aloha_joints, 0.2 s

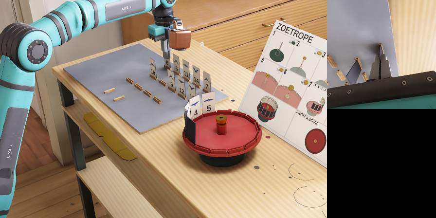R joints -24 23 73 0 84 104, 821 337 66, 0 0 -100, 98 17 0, 1. Camera 178 -1332 888, 30 81 -51, 92 -39 -8
[-0.418, 0.407, 1.271, -0.005, 1.460, 1.815, 0.01]

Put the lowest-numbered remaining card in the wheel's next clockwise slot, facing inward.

[-0.418, 0.408, 1.268, -0.004, 1.464, 1.814, 0.00]
